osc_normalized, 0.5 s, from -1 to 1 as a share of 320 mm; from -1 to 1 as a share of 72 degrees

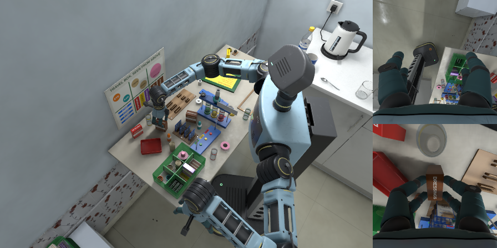R 562 -141 70, 0 0 -100, -25 -97 0, 28, tips 19 -22 131, 19 22 132, -19 22 132, -19 -22 132. L 322 400 319, 0 -1 -100, 94 -34 0, 112, tips 19 66 131, 19 -66 131, -19 -66 131, -19 66 131. Base. Camera 335 632 1190, 6 -57 -82, -99 -13 1

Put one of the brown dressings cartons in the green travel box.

[-0.002, 0.002, 0.124, 0.000, 0.000, 0.000, 0.78, 0.000, 0.000, 0.000, 0.000, 0.004, 0.002, 0.000, 0.000, 0.000, 0.000, 0.000, 0.000, 0.000, 0.000, 0.000, 0.000, 0.000, 0.000, -1.00, 0.000, 0.000, 0.000, 0.000, 0.000, 0.000, 0.000, 0.000, 0.000, 0.000, 0.000, 0.000, 0.000, 0.000, 0.000]
